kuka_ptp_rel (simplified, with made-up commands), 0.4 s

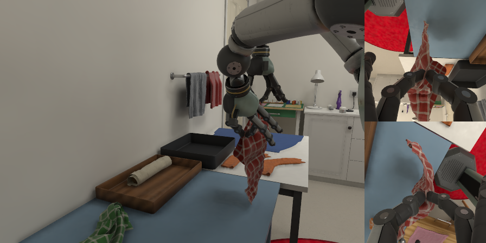R joints 142 19 -113 110 -69 44 -30, 439 -59 354, 0 -1 -100, -87 -50 1, 0, tips 0 -9 145, 23 87 141, 0 8 146, -23 87 142. L joints 125 62 -112 125 -56 33 -19, 435 152 279, -3 -54 -84, 100 -6 0, 0, tips 0 9 146, 23 -78 145, 0 -6 148, -23 -89 140. Torso joints 697. Camera 283 869 448, 43 -88 -19, -90 -44 0

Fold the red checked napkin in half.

R: PTP_REL {A1 -1.73, A2 2.67, A3 3.76, A4 5.68, A5 -0.80, A6 -2.29, A7 20.28}
L: PTP_REL {A1 6.05, A2 -2.44, A3 -0.38, A4 4.12, A5 -4.45, A6 0.01, A7 6.20}
L: GRIP(0.5)
